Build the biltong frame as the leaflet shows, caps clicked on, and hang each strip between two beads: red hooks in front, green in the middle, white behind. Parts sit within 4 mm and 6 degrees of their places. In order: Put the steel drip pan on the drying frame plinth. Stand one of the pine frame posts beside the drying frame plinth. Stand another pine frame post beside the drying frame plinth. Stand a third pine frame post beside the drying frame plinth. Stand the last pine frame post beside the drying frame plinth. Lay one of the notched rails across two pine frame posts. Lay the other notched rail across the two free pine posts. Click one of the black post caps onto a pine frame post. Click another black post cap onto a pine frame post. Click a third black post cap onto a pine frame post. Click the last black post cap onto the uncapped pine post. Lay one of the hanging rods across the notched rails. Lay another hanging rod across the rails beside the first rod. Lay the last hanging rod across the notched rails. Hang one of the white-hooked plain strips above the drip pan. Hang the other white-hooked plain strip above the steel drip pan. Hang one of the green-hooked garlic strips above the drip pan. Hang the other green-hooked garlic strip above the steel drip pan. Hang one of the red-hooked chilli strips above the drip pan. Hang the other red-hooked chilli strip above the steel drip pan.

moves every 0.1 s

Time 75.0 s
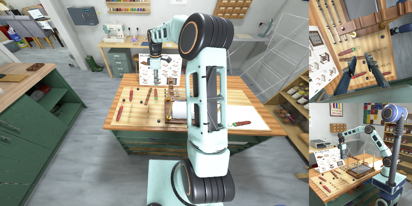C550 R501616398503600499493499400033e528524319

R476546531501505503500
R478548530502504502500
R480548527502504501500
R481548525501504500500e487546524
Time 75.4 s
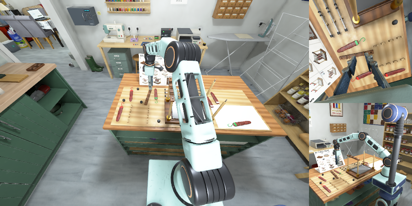C550 R490637411500600499486499401033e521543333

R485548522501503500500
R489544517501502500500
R492535512502502500500
R495524507
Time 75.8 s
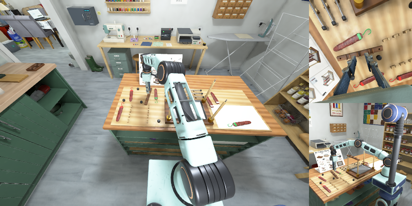C550 R485655419500600499482499402033e516561340

R498514503
R500506501
hold
R500500500
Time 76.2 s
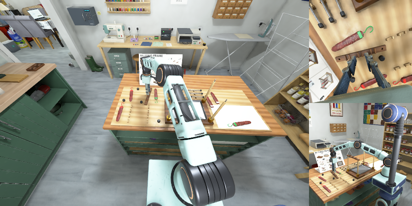C550 R484659420500600500482500402033e515563341

hold
hold
hold
R501502501
R501506501500501500500
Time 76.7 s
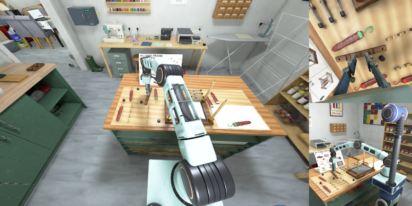C550 R484660420500600501482501402033e515564341

R502511501
R501514501
R501515500
R500513500
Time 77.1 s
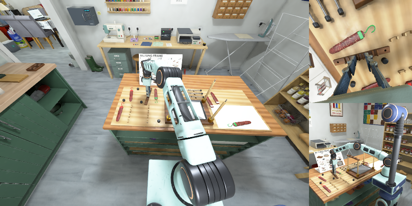C550 R485666420500600500481500402033e515567342

R500508500
R500504500
R500502500
hold
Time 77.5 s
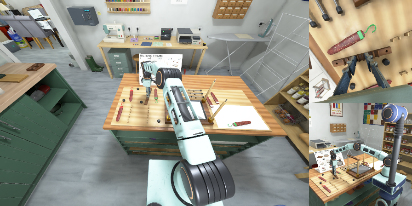C550 R485668420500600500481500402033e515568342

R500500500499500500467
hold
hold
hold
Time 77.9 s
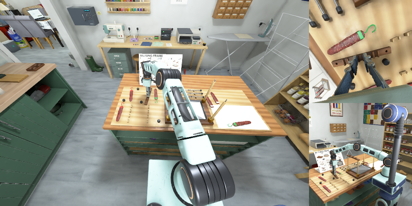C550 R485668420500600500481500402021e515569343

hold
hold
hold
hold
R500496500
